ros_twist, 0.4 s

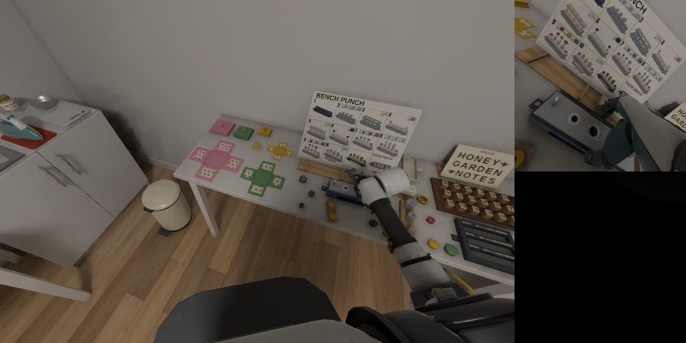R 446 -494 858, 0 -1 -100, 87 -50 1, 68, tips 15 5 125, 23 87 125, 7 90 125, -10 41 62, -22 39 56. Base. Camera 69 -18 1517, 63 -10 -77, -17 -99 0

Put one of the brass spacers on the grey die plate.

twist: {linear: {x: 0.000, y: 0.000, z: 0.017}, angular: {x: 0.00, y: 0.00, z: 0.00}}
gripper: {position: 0.062}
thumb: {thumb_x: 0.000, thumb_y: 0.003, thumb_z: -0.001}
index: {index_x: 0.000, index_y: 0.000, index_z: 0.000}
middle: {middle_x: 0.000, middle_y: -0.006, middle_z: 0.000}
ring: {ring_x: 0.000, ring_y: 0.002, ring_z: 0.005}
little: {little_x: -0.001, little_y: 0.000, little_z: 0.004}
cmd_vel: {linear: {x: 0.000, y: 0.000}, angular: {z: 0.000}}
